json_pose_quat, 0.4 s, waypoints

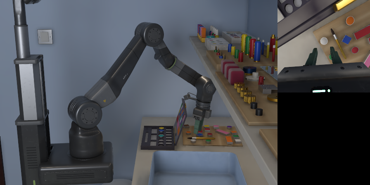R 584 183 77, -14 8 -99, 54 84 -1, 37. Base. Camera 182 -1568 731, 7 97 -25, 100 -7 -2
{"arm": {"position": [0.584, 0.183, 0.077], "rotation": [0.080, -0.280, -0.956, -0.020], "gripper": 0.037}, "base": [0.000, 0.000, 0.000]}

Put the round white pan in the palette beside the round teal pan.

{"arm": {"position": [0.577, 0.194, 0.056], "rotation": [0.076, -0.270, -0.960, -0.022]}}
